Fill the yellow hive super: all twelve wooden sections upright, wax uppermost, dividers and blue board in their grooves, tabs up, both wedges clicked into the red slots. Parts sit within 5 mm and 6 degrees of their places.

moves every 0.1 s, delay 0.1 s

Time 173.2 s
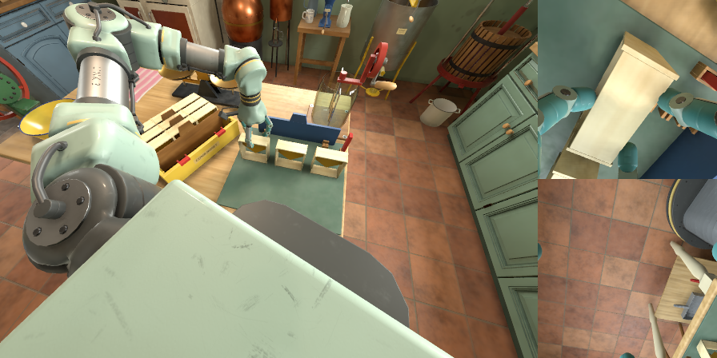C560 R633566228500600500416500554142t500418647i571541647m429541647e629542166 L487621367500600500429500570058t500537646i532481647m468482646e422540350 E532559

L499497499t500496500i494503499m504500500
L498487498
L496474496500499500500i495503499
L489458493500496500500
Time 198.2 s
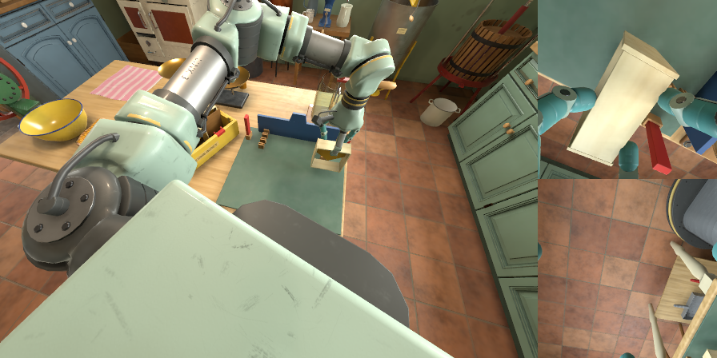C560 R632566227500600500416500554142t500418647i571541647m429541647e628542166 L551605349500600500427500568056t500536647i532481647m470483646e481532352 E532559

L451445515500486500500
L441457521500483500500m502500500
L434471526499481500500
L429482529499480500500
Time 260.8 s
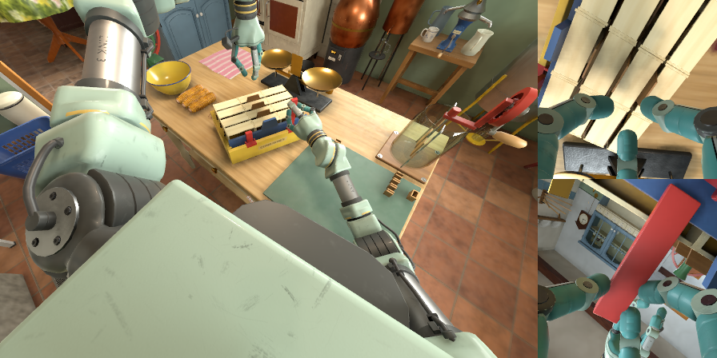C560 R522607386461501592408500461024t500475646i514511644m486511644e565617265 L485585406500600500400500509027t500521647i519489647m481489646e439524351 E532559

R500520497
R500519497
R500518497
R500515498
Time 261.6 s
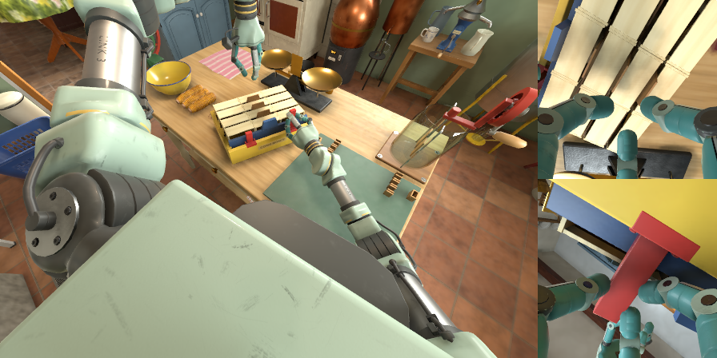C560 R522617386461501592408500461024t500475646i514511644m486511644e567617265 L485585406500600500400500509027t500521647i519489647m481489646e439524351 E532559

hold
hold
hold
hold
hold
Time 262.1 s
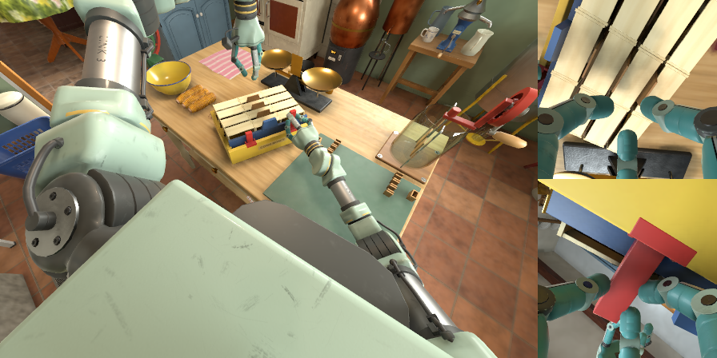C560 R522618386461501592408500461024t500475646i514511644m486511644e567617265 L485585406500600500400500509027t500521647i519489647m481489646e439524351 E532559

R499497498
hold
hold
R499497498
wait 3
Rt500507497i497496498m503495498
Rt500502499i499499499m501498499
Rt500499500i501500500m499500500
Rt500498500i502501500m498501500
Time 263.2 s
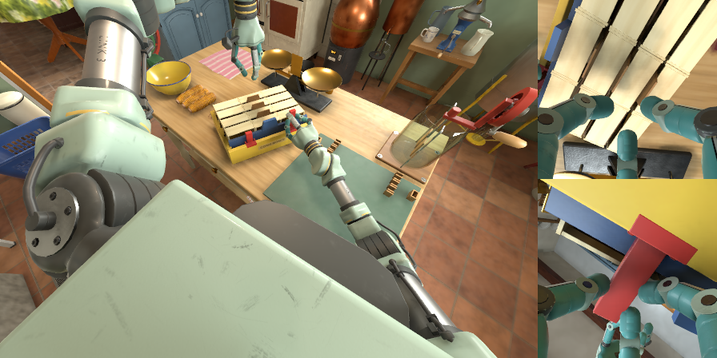C560 R522617386461501592408500461025t500475646i514511644m486511644e567617265 L485585406500600500400500509027t500521647i519489647m481489646e439524351 E532559

Rt500497500i504502500m497502500
hold
hold
Rt500501500i504501502m495501501
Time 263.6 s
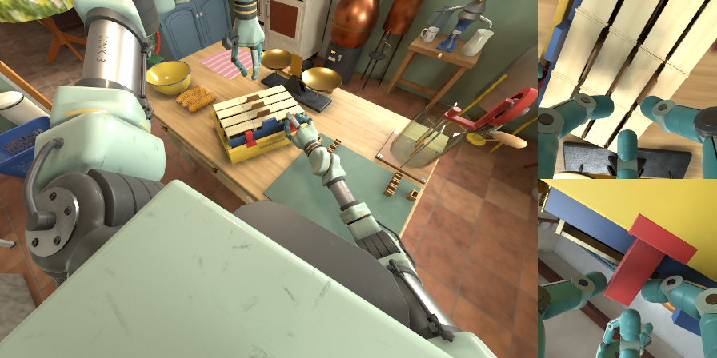C560 R521617386461501592408500461031t500471647i517513644m483513644e567617265 L485585406500600500400500509027t500521647i519489647m481489646e439524351 E532559

Rt500501500i505501502m494501502
R500497497i505501502m494501502
Ri504500501
hold
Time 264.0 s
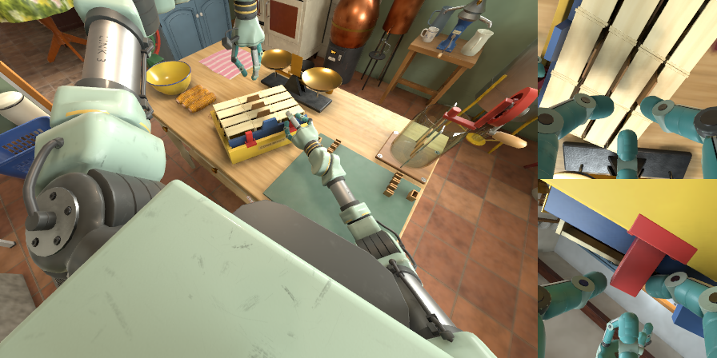C560 R521617386461501592408500461037t500472647i522514646m478514646e567617265 L485585406500600500400500509027t500521647i519489647m481489646e439524351 E532559

R501497497
R504495489m499500500
R508493480
R514490469498499499500
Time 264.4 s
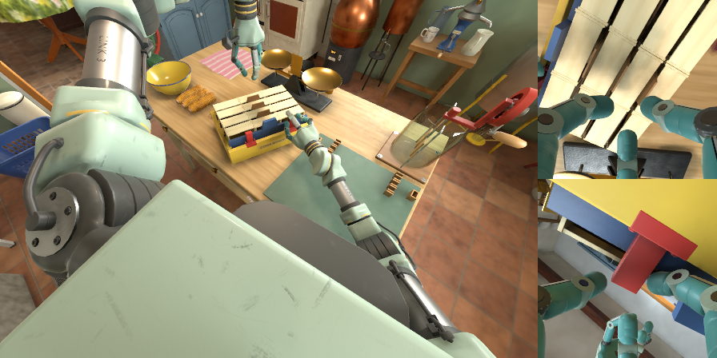C560 R522617384461501592408500461039t500472647i523514646m476514646e567618262 L485585406501600500400501509027t500521647i519489647m481489646e439524351 E532559

R518487462496498496500e518516471
R523485459492497493500e530509475
R525484459488495489500e541498482
R526483462485494486500e551485492
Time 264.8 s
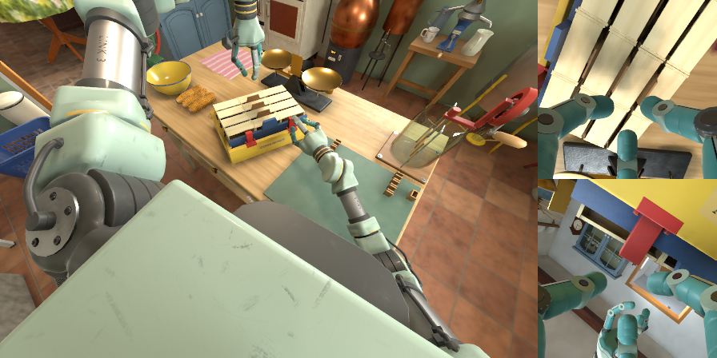C560 R528613373459509591409502458039t500472647i524514646m476514646e573623254 L485585406501600500400501509027t500521647i519489647m481489646e439524351 E532559

R527483465482492484500e558473501
R526483467481492483500e561462508
R526483468480491482500e560454512
R526483468480491482500e557448513
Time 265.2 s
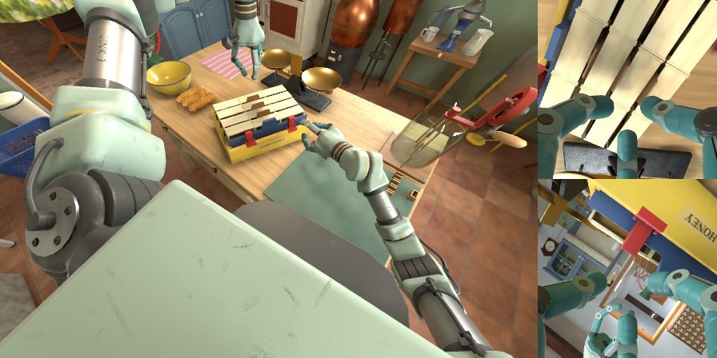C560 R536609363456533583413508451039t500472647i524514646m476514646e590614254 L485585406500600500400500509027t500521647i519489647m481489646e439524351 E532559

R526483468480491482500e553444514
R526484468480491482500e547441514
R525484469480491483500e542439514 L502499497
R525484469480491482500e536438514 L510502493
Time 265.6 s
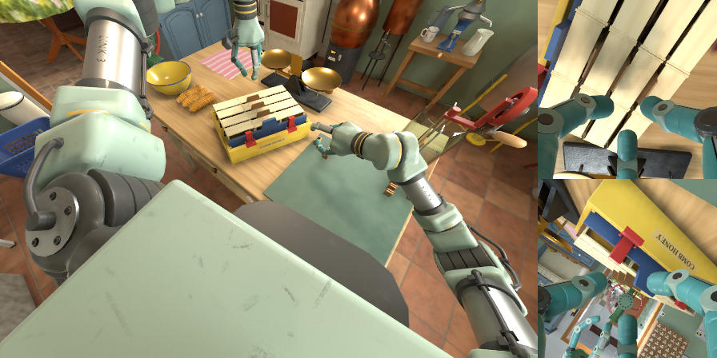C560 R543606354457557570420513441039t500472647i524514646m476514646e605598258 L485585406500600500400500509027t500521647i519489647m481489646e439524351 E532559

R525483469480491483500 L522506488
R525483469480491482500 L538511481
R525483469480492482500 L551515476500500501500
R525484469480492482500 L560517472
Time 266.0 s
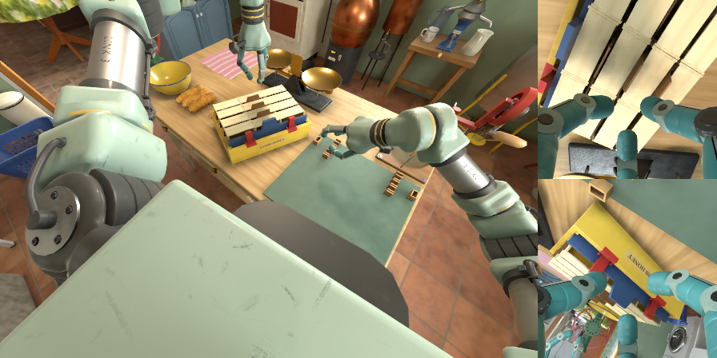C560 R551602344464577553428514432039t500472647i524514646m476514646e614579261 L494588402500600500400500508027t500521647i519489647m481489646e443525352 E532559

R526484469480492482500 L563520470
R525484469480491483500 L561522470
R525484469480491483500 L556526472
R524484469480492483500 L546531477
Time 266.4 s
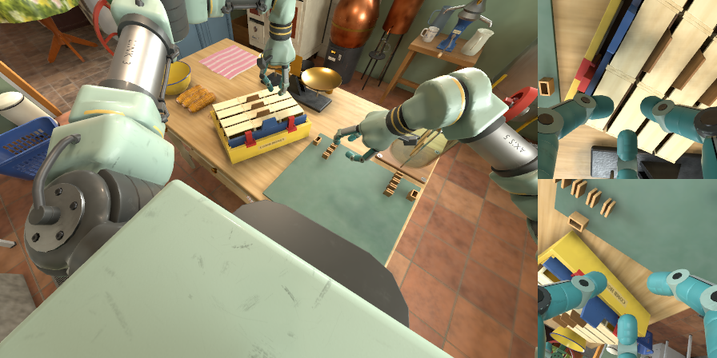C560 R559598334477592531438510422039t500472647i524514646m476514646e617562264 L514596393499600500400499508027t500521647i519489647m481489646e453528354 E532559

R524485470480492482500 L535535482
R523485470480492482500 L523537488
R522486471481492483500 L514536492e515520502
R519487475484493485500 L507532495
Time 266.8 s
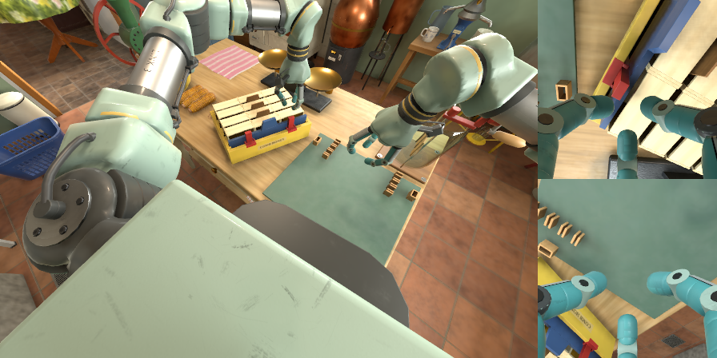C560 R566594326491599512445505417039t500472647i524514646m476514646e617547266 L521606390499600500400499508027t500521647i519489647m481489646e460534355 E532559

R515490480487494489500 L502527496
R510493487 L501518497
R505496492495498496500
L500503499
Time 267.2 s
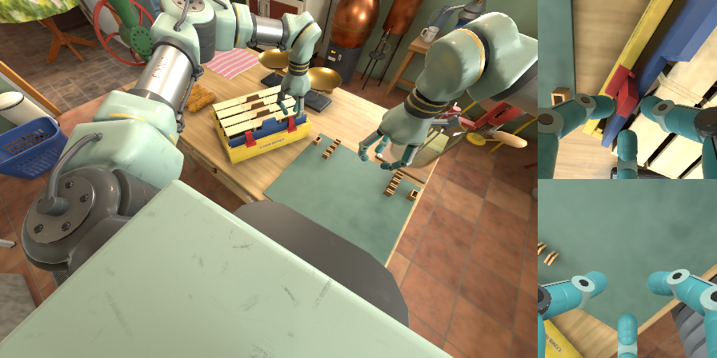C560 R570592321500600501450501413039t500472647i524514646m476514646e616540267 L522613389500600500400500508027t500521647i519489647m481489646e461538355 E532559

hold
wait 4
R501500499 L499498498
hold
hold
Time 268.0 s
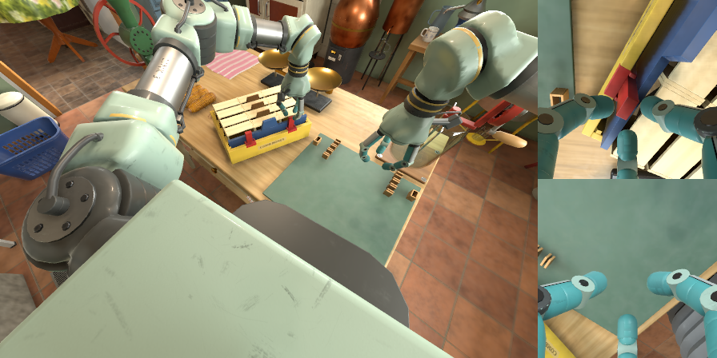C560 R570592320501600500450500413039t500472647i524514646m476514646e615539267 L522613389500600500400500508027t500521647i519489647m481489646e461538356 E532559

hold
R500499499
hold
L500499499
Lt500496500i496502500m503502500
Lt500495500i495503500m504502500
Lt500495500m504502500
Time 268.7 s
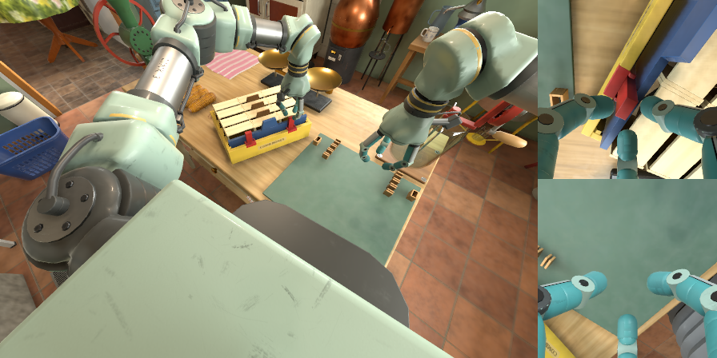C560 R570592321501600500450500413039t500472647i524514646m476514646e615539267 L522613389500600500400500508023t500519647i517490647m483490647e461538356 E532559

Lt500495500i495503500m504502500
Lt500495500i495503500m504503500
Lt500495500i495503500m504503500
Lt500495500i495503500m504503500
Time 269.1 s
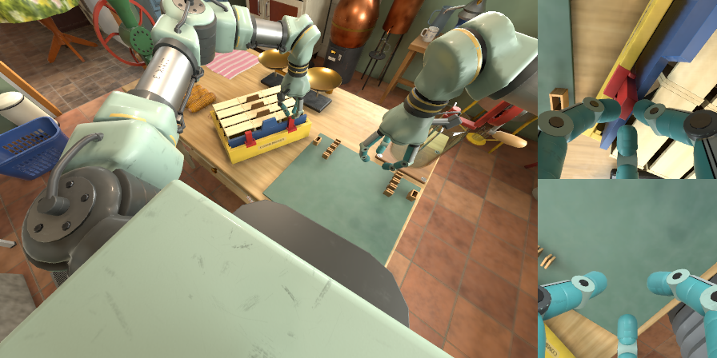C560 R570592321501600500450500413039t500472647i524514646m476514646e615539267 L522613389500600500400500508011t500513647i511493647m487493647e461538356 E532559

Lt500495500i495503500m505502500
Lt500495500i495503500m505502500
L499500498t500495500i496503500m505503500
L499503498i496502499m505503500
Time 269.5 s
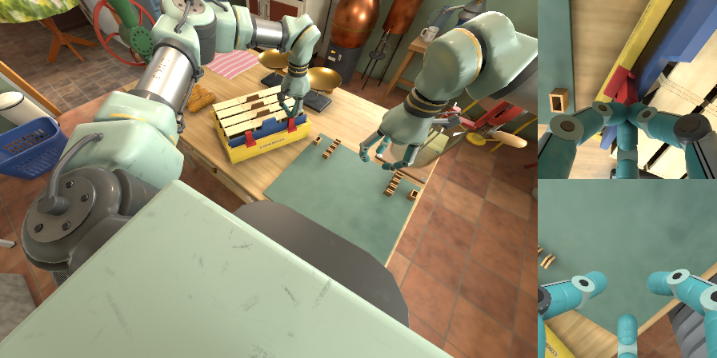C560 R570592321501600500450500413039t500472647i524514646m476514646e615539267 L522613389500600500400500508001t500508647i507496648m492495647e461538356 E532559

L499506499t500495497i493504496m506503497
L499507500t500494497i493504496m505503497
L500505500m505503497
L499505499t500491496i488507493m510506494
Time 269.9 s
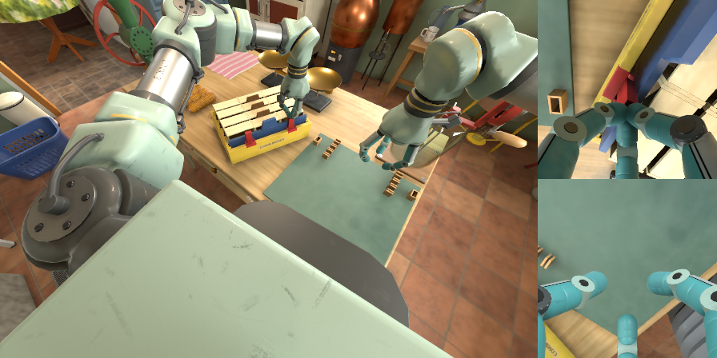C560 R570592321501600500450501413039t500472647i524514646m476514646e615539267 L522615390500600500400500508000t500507647i506496648m493496647e461539356 E532559

L499507499t500490495i487508492m511507493
L499509499t500489495i486509492m512507493
L499511499t500489494i485510490m513508492
Lt500488494i484510490m514509492
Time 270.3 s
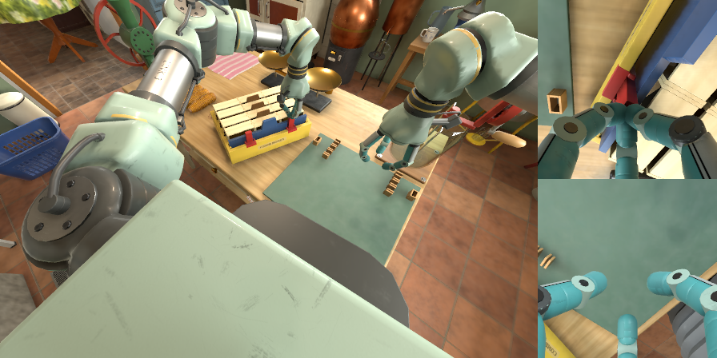C560 R571592321501600500450501413039t500472647i524514646m476514646e615540268 L522615390500600500400500508000t500505647i506495648m494496647e462540356 E532559

L499511499i483511489m515509491
Lt500487493i481512488m516510490
L499512499i480512487m517510489
Lt500485492i479513486m517511488
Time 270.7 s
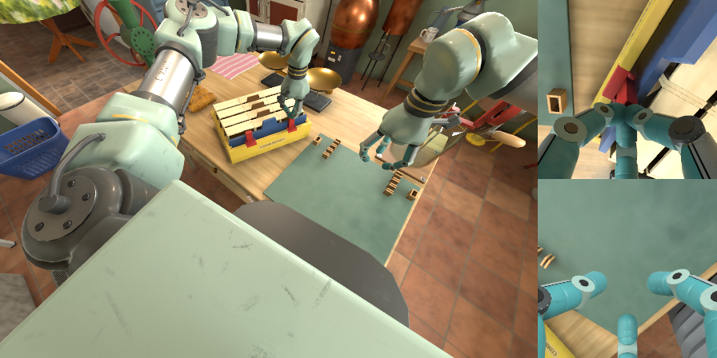C560 R571592321501600500450501413039t500472647i524514646m476514646e616540268 L522615391500600500400500508000t500505647i506496648m494496647e462540357 E532559

L499513499t500484491i478513485m518511487
Li477514484m519512486
Lt500483490i477514483m520513485
Lt500482489i476515481m521513484
Li475515481m522514483
Lt500481488i474516479m523514482
L498511499i474516480
L498507499t500495495i487508489m510507491
L498500499t500520501i513493499m486493500
L498490499t500538501i529484499m472485501
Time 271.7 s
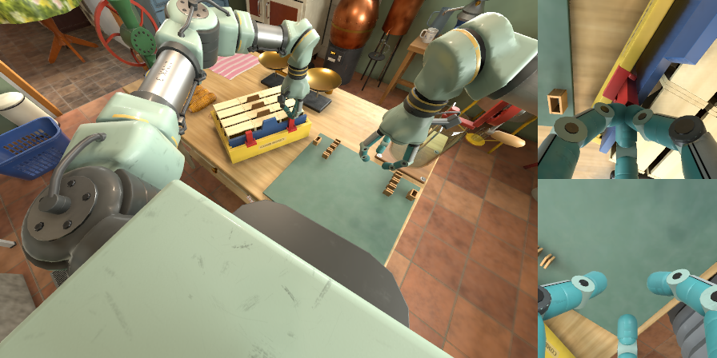C560 R571592321501600500450500413039t500472647i524514646m476514646e615540268 L522616390500600500400500509000t500507645i507496646m493496645e462540357 E532559

L498478499t500538502i529483501m469483502
L500462497t500529500i524486500m473485501
L505449496t500510499m487492499
L516443493t500502500
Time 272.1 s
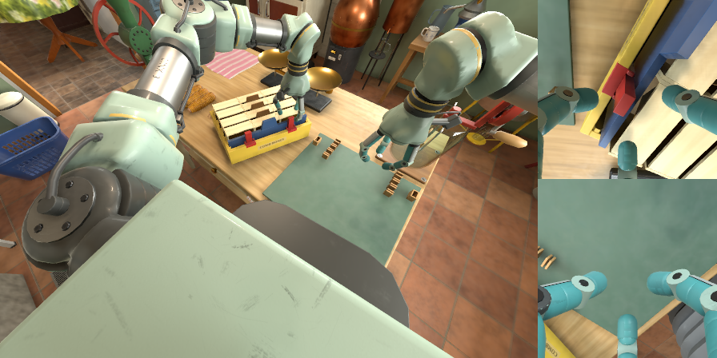C560 R570592321501600500450500413039t500472647i524514646m476514646e615539267 L521610389500600500400500508070t500546647i535479647m463479647e461535355 E532559

L529443491i502499500m499499500
L544450488
L555458486t500499500
L562465484
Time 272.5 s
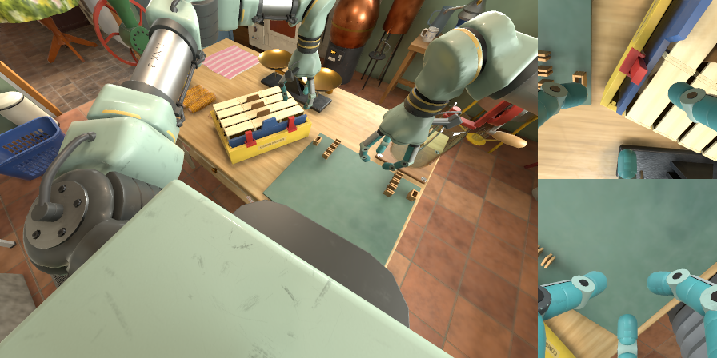C560 R571592321501600500450501413039t500472647i524514646m476514646e616539267 L530594388500600500400500508075t500546647i539477647m461477647e471527353 E532559

L562470483
L554476484
L541481487
L525488492
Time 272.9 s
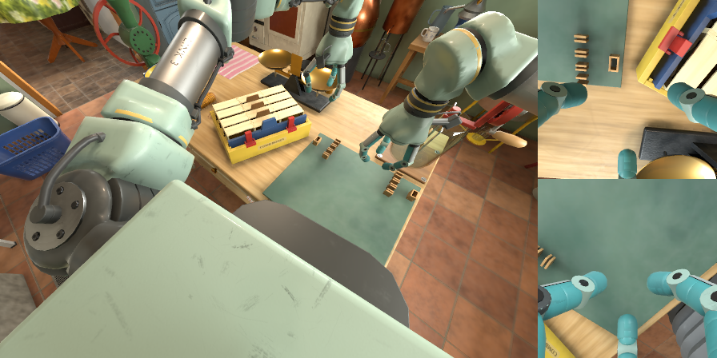C560 R570592321501600500450500413039t500472647i524514646m476514646e615539267 L549584383499600500400499508075t500545647i539477647m461477647e488524347 E532559

hold
hold
L500499498
hold
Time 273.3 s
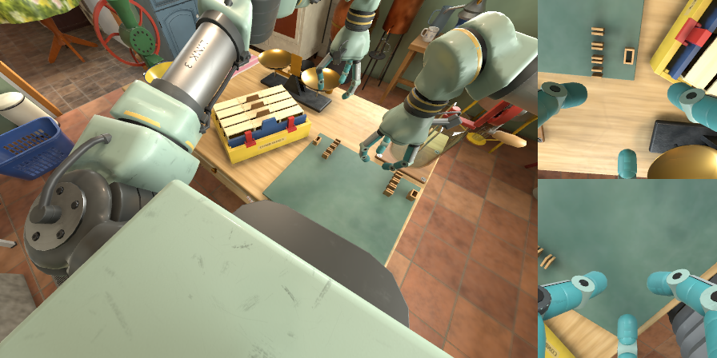C560 R570592321501600500450500413039t500472647i524514646m476514646e615539267 L552583382499600500400499508075t500545647i539477647m461477647e492524345 E532559

hold
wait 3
L498499498
hold
hold
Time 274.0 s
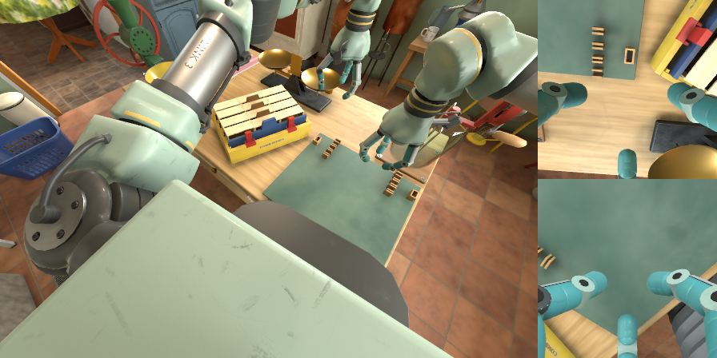C560 R570592321501600500450500413039t500472647i524514646m476514646e615539267 L553583382500600500400500508075t500545647i539477647m461477647e492524345 E532559

hold
hold
hold
hold
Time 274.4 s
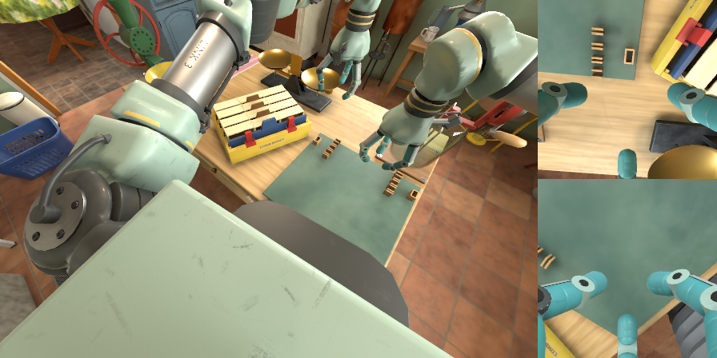C560 R570592321501600500450500413039t500472647i524514646m476514646e615539267 L552583382500600500400500508075t500545647i539477647m461477647e492524345 E532559

hold
hold
hold
hold
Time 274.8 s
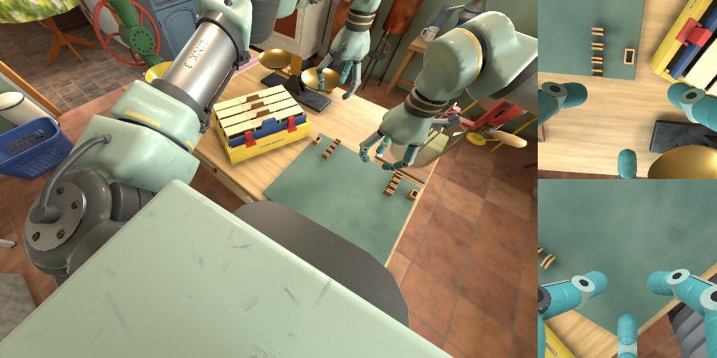C560 R570592321501600500450500413039t500472647i524514646m476514646e615539267 L552583382500600500400500508075t500545647i539477647m461477647e492524345 E532559

done
